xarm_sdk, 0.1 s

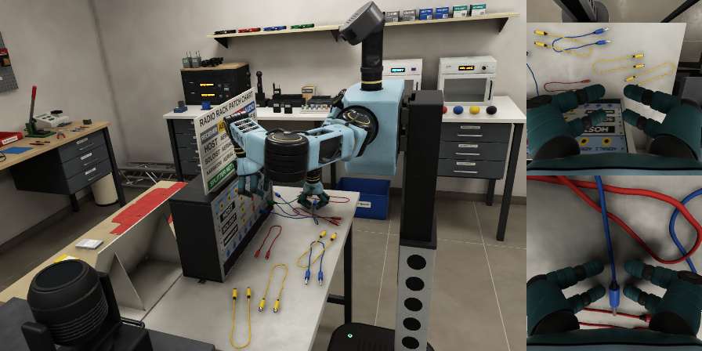R 318 -256 793, 0 -1 -100, 99 12 0, 21, tips 19 -19 109, 19 19 109, -19 19 109, -19 -19 109. L 333 275 1107, -20 0 -98, -1 100 0, 20, tips 19 18 109, 19 -18 109, -19 -18 109, -19 18 109. Base. Camera -99 1231 1607, 37 -85 -38, -93 -36 -8
right.set_servo_cartesian([318.3, -256.4, 793.2, 180.0, 0.3, 96.7])
right.set_gripper_position(162)
right.move_thumb(18.6, -18.8, 109.2)
right.move_index(18.6, 18.7, 108.9)
right.move_middle(-18.6, 19.1, 109.0)
right.move_ring(-18.6, -19.0, 108.8)
left.set_servo_cartesian([333.0, 275.3, 1106.8, 179.9, -11.4, -179.5])
left.set_gripper_position(149)
left.move_thumb(18.6, 17.9, 109.2)
left.move_index(18.6, -18.0, 109.1)
left.move_middle(-18.6, -17.9, 109.1)
left.move_ring(-18.6, 17.9, 109.1)
base.move(0.0, 0.0, 0.0)

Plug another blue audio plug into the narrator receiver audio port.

right.set_servo_cartesian([318.4, -255.6, 789.8, 179.9, 0.3, 96.7])
right.move_index(18.6, 19.2, 108.6)
right.move_middle(-18.6, 18.9, 108.9)
right.move_ring(-18.6, -19.7, 109.3)
left.set_servo_cartesian([333.1, 275.4, 1106.6, 180.0, -11.5, -179.5])
left.set_gripper_position(153)
left.move_thumb(18.6, 18.4, 109.0)
left.move_index(18.6, -18.7, 109.0)
left.move_middle(-18.6, -18.7, 109.1)
left.move_ring(-18.6, 18.7, 109.1)
base.move(-0.1, 0.0, 0.0)
